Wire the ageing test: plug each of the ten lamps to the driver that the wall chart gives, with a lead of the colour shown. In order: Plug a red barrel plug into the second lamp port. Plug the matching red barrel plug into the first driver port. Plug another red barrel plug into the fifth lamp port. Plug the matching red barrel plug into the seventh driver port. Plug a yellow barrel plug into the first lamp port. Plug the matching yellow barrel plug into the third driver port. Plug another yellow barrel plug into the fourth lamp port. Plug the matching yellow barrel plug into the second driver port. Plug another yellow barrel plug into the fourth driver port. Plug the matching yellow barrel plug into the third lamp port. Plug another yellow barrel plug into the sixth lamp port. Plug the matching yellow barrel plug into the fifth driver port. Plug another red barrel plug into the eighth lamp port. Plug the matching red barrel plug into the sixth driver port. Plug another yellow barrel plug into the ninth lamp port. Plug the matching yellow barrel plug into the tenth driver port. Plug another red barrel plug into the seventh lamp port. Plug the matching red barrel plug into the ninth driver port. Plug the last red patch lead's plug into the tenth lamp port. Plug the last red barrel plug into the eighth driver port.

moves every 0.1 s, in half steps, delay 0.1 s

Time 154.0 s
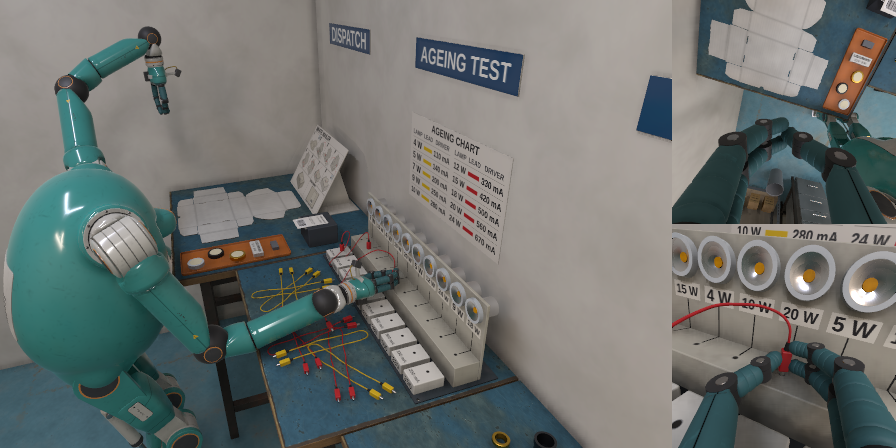C527 R533690533582503558557476421006t500490645i512514646m488512647e417695470 L347593659500600500554500416000t500506645i512497646m488497646e294567617

R500514500
R500518500
R500522500
R500524502
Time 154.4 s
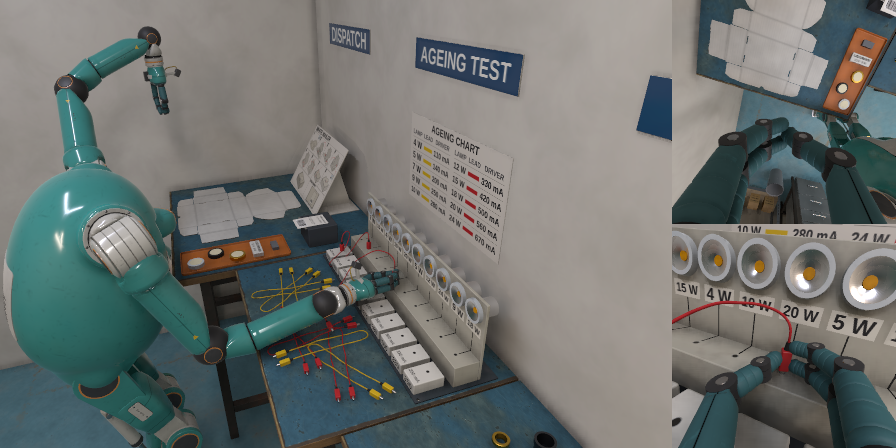C527 R533691533582502558556476421006t500490645i512514646m488512647e418695469 L347593659500600500554500416000t500506645i512497646m488497646e294567617

R500522502
hold
hold
R500508500
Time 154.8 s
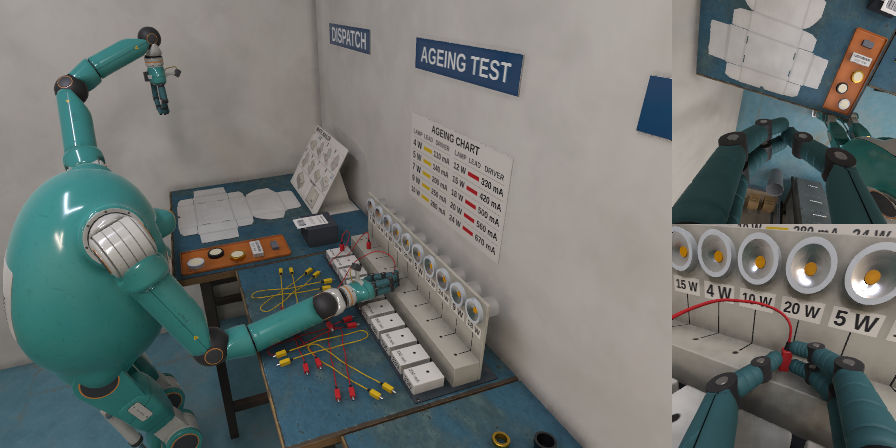C527 R533692533582501558556476421006t500490645i512514646m488512647e418695468 L346593659500600500554500416000t500506645i512497646m488497646e294567617

R500502500
R500500500
Rt500510496
hold
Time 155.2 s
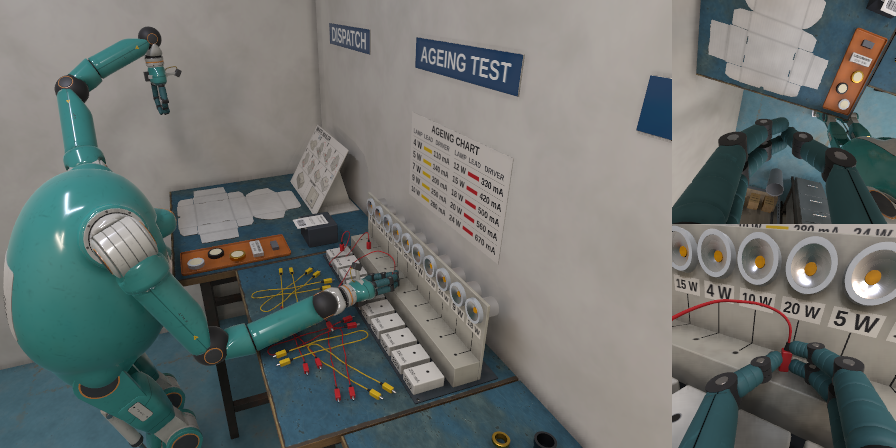C527 R533692533582503558557476421006t500490645i512514646m488512647e418695469 L347593659500600500554500416000t500506645i512497646m488497646e294567617

hold
Rt500509497i500493498m500491497
Rt500507497i500495498m500493497
hold
R500502502
Rt500506498m500493498
Rt500506497
Rt500508497i500493498m500491497
Rt500509496
Rm500490496
hold
hold
Rt500508497m500491497
hold
hold
Rt500507497
hold
Ri500494498
Rm500492497
Rt500506497
hold
hold
hold
Rt500508497i500493498m500491497
Ri500493497m500490496
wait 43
Ri500494498
Rt500504498i500497499m500495498
Rt500499500i500501500m500501500
Rt500498500i500502500m500502500
Rt500497500i500503500m500503500
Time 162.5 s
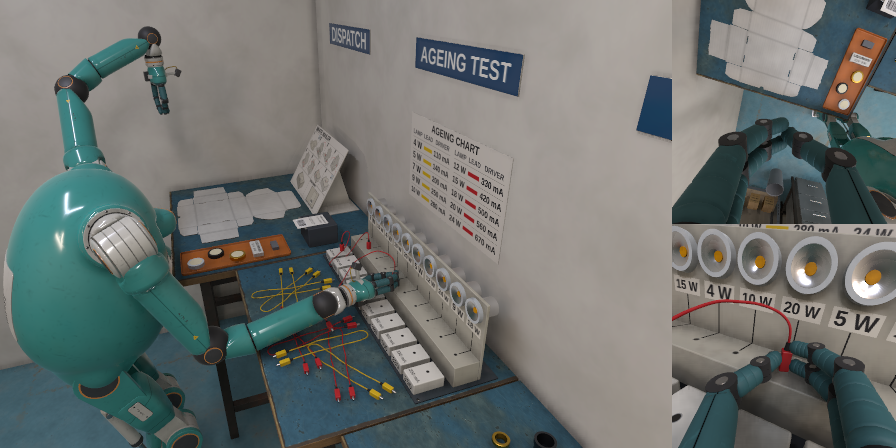C527 R533692533582503558557476421008t500489645i512515646m488513647e418695469 L347593659500600500554500416000t500506645i512497646m488497646e294567617

Rt500496500i500504500m500503500
R500500500t500492500i500507500m500507499
Ri500507500m500505499
Ri500503500
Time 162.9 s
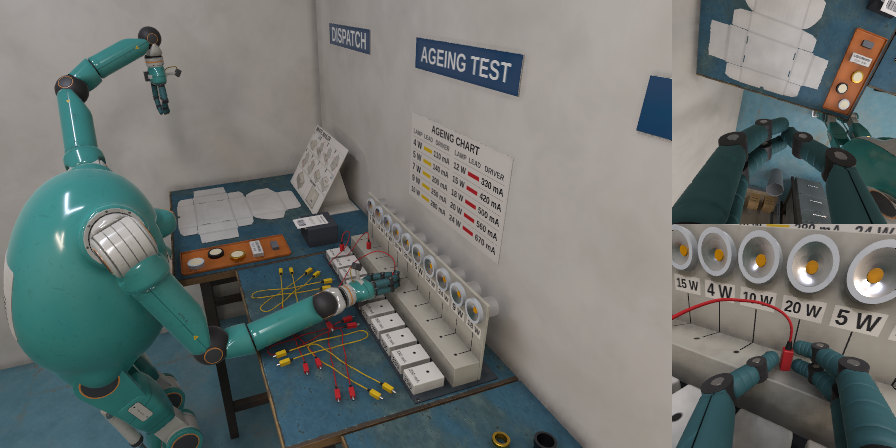C527 R533692533581503558557476421017t500484645i512519646m488517647e418695469 L347593659500600500554500416000t500506645i512497646m488497646e294567617

Ri500498500
Rt500499500i500497500
hold
R500500498
R495496497
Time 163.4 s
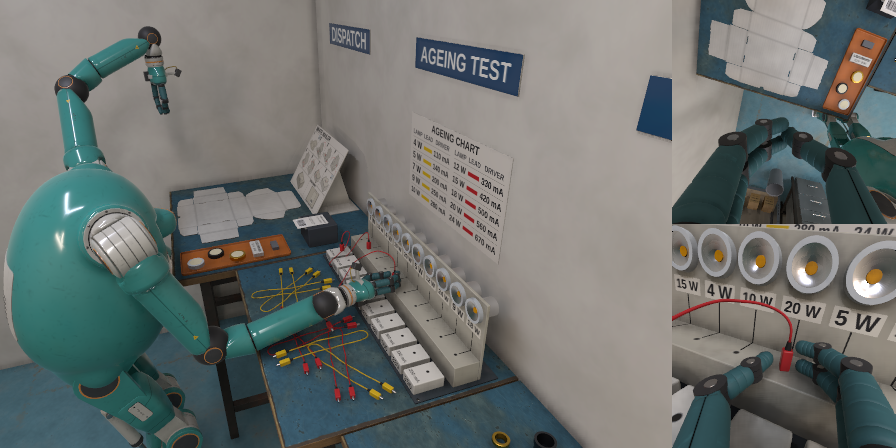C527 R533692533581503558557476421024t500479645i512520646m488520646e418695469 L347593659500600500554500416000t500506645i512497646m488497646e294567617

R491494494
R488492490
R488490490
R481482487496500499500
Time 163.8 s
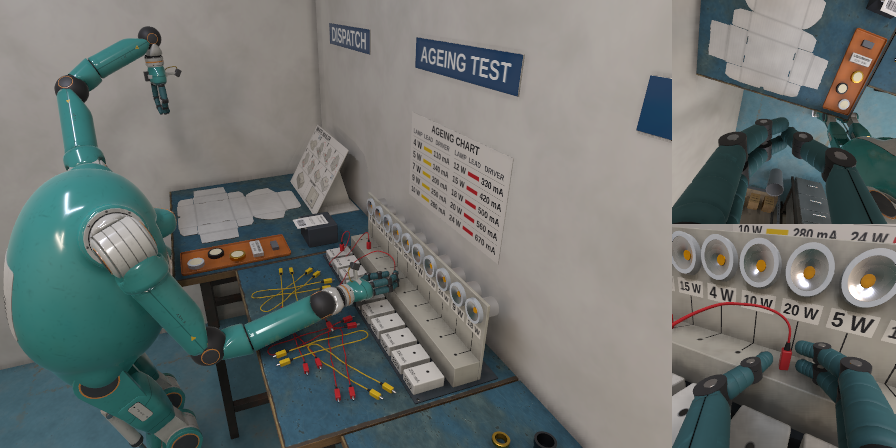C527 R532691532581503558557476421024t500479645i512520646m488520646e416696469 L347593659500600500554500416000t500506645i512497646m488497646e294567617

R470474482489498498500
R462468475477498496500
R460464471462496493500
R462466473447494490500
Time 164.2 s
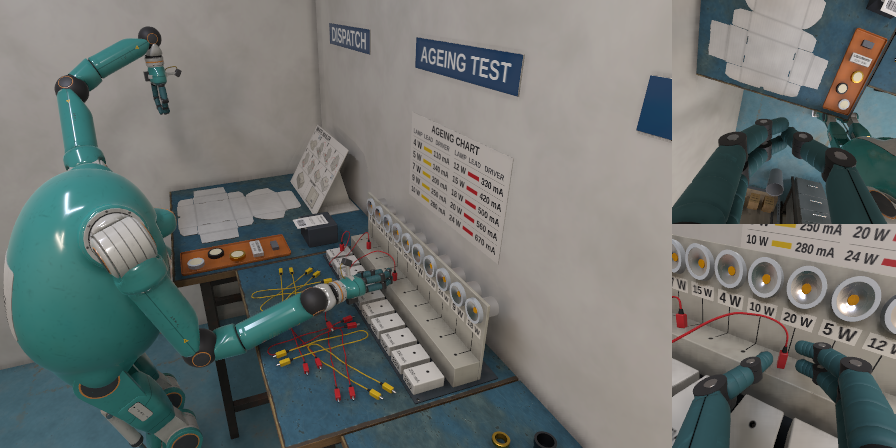C527 R526686528581507558557468424024t500479645i512520646m488520646e410698470 L347593659500600500554500416000t500506645i512497646m488497646e294567617

R469472476435490489500
R471476479429484490500
R471480479429480490500
R471484479429476490500
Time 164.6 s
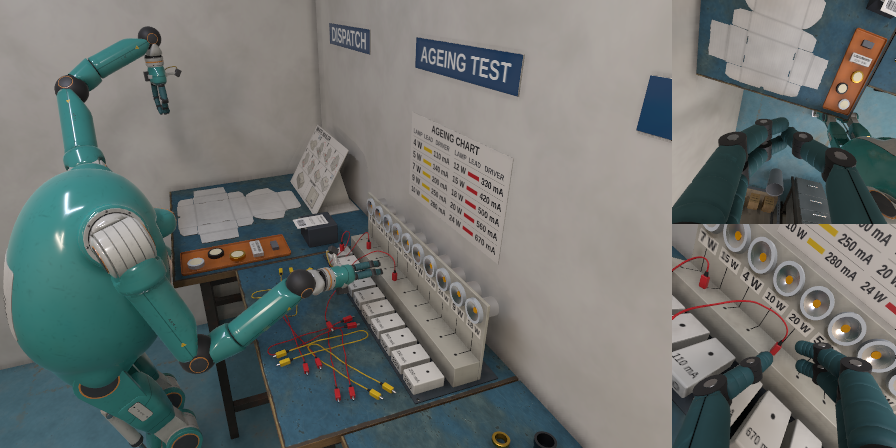C527 R519680523579523557558438446024t500479645i512520646m488520646e412698463 L347593659500600500554500416000t500506645i512497646m488497646e294567617

R469486480429474490500
R470488482431468491500
R470492482433464493500e564456440
R469494480436460494500
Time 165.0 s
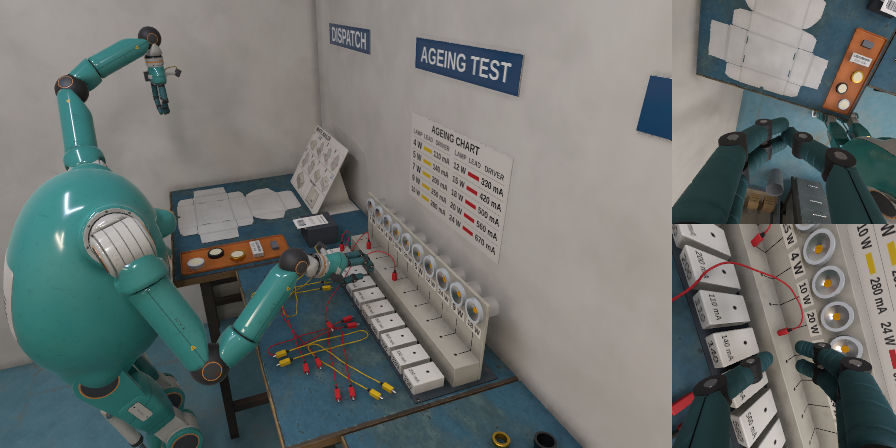C527 R512677517570549551556417503024t500479645i512520646m488520646e424692449 L347593659500600500554500416000t500506645i512497646m488497646e294567617

R469496480438458494500
R471500479438456496500
R469504480441452500500
R471506479445448501500
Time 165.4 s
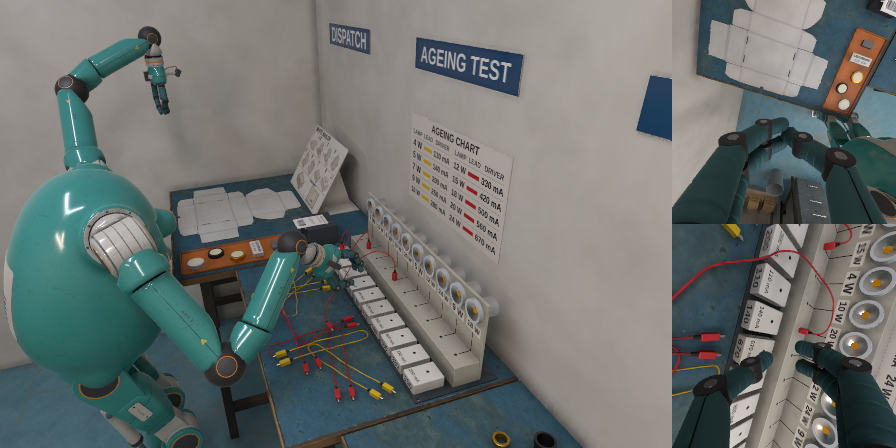C527 R505677512558569543542429557024t500479645i512520646m488520646e437680437 L347593659500600500554500416000t500506645i512497646m488497646e294568617

R471510479447446502500
R472512481450444504500
R474514481452440505500
R476516480454438507500e529454492
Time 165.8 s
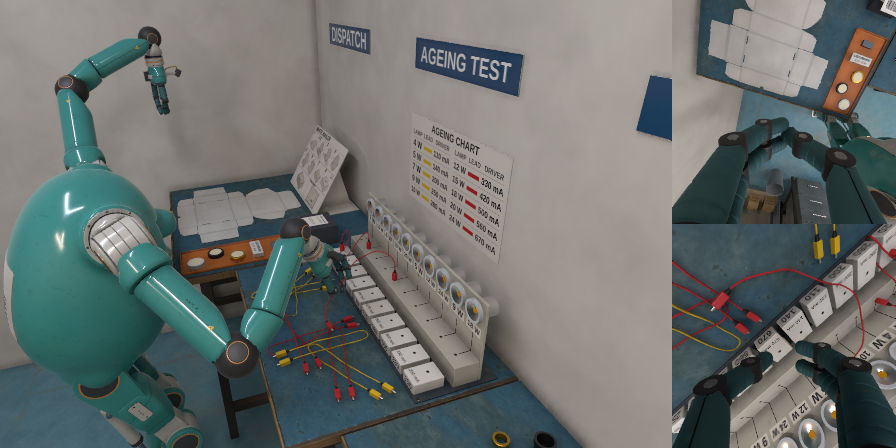C527 R498680507542585532512459591024t500479645i512520646m488520646e446667430 L347593659500600500554500416000t500506645i512497646m488497646e294568617

R476516482457438511500e528454496
R476520484462436512500e529440490
R478524484464434513500e525444493
R479528486469434516500e524450497
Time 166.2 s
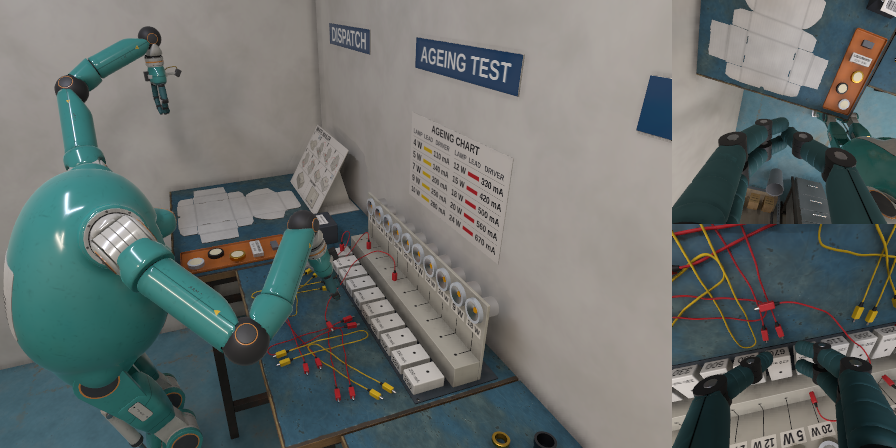C527 R493683503524595519468489594024t500479645i512520646m488520646e452656428 L347593659500600500554500416000t500506645i512497646m488497646e294567617

R481530487473438518500e521460504
R485532489480450514500e514478507
R490530492486462511500
R493524495491476508500
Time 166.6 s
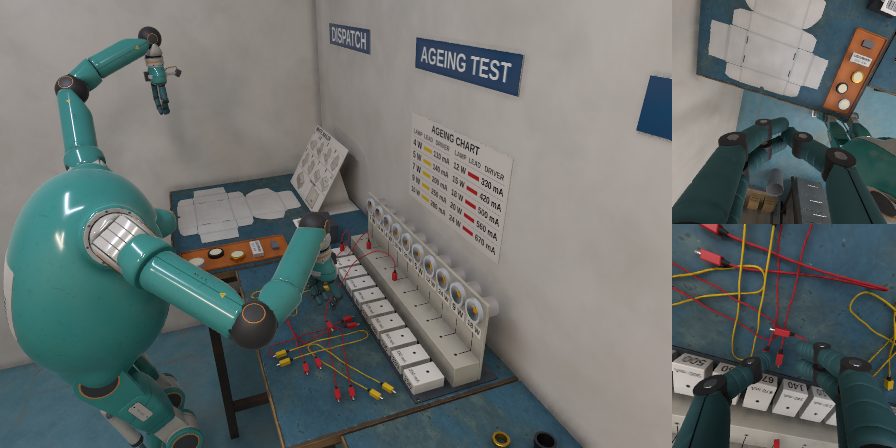C527 R488690499507600506431500573024t500479645i512520646m488520646e456648428 L347593659500600500554500416000t500506645i512497646m488497646e294567617

R496516499
R498510498
R500504498500500500500
R500500500
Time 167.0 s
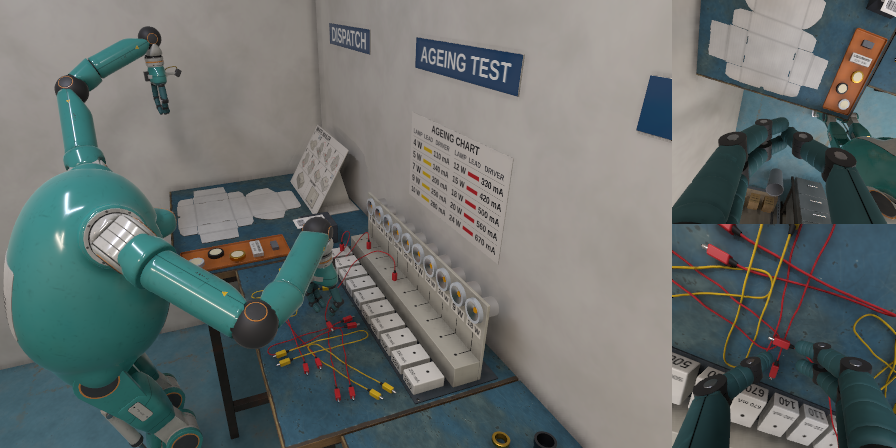C527 R487694498503600503424500565024t500479645i512520646m488520646e456648429 L347593659500600500554500416000t500506645i512497646m488497646e294567617

hold
hold
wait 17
R500500500500506500500
R500500500500516500500
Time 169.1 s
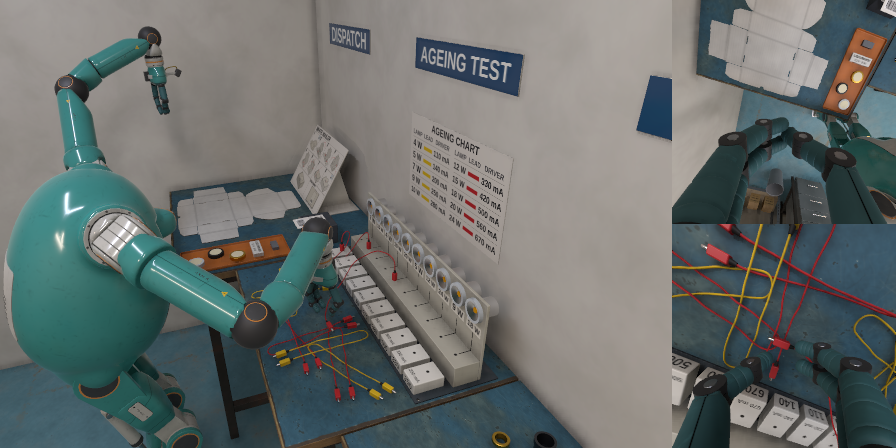C527 R487694498503600503424500565024t500479645i512520646m488520646e456648429 L347593659500600500554500416000t500506645i512497646m488497646e294567617

R500498500500530502500
R500496502500544502500e506486501
R501496504500560502500
R503496504500568502500e505496507
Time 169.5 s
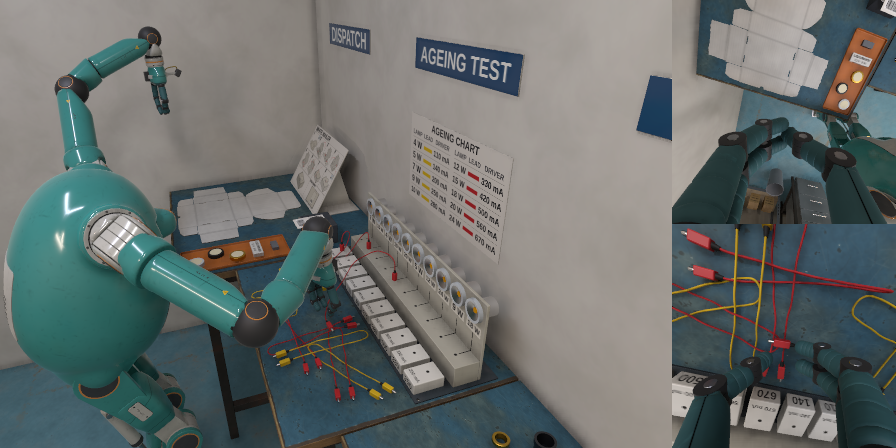C527 R487694499503600503439500579024t500479645i512520646m488520646e456648429 L347593659500600500554500416000t500506645i512497646m488497646e294567617

R503498505500572502500e507490507
R503498504500574502500
R501498504500574502500e504498509
R501500506500572502500e507488507
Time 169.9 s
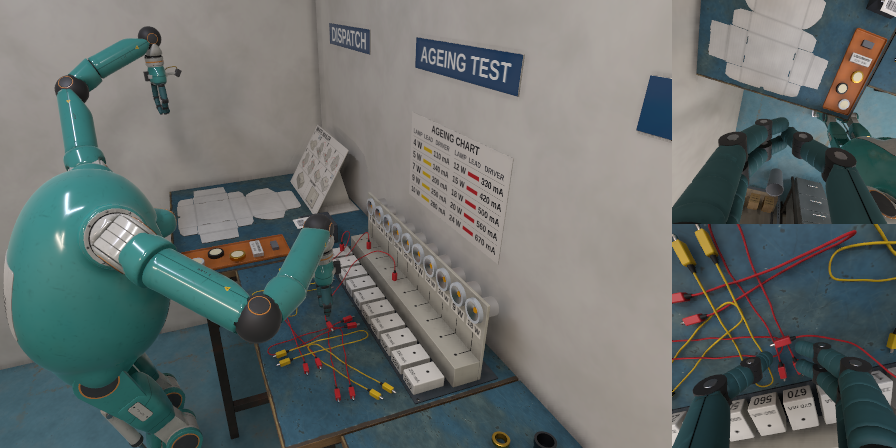C527 R488693499503600501487500599024t500479645i512520646m488520646e458646431 L347593659500600500554500416000t500506645i512497646m488497646e294568617

R503500505500572500500
R503502504500574500500
R501502506500574500500e504498509
R503502505500572500500e507486507
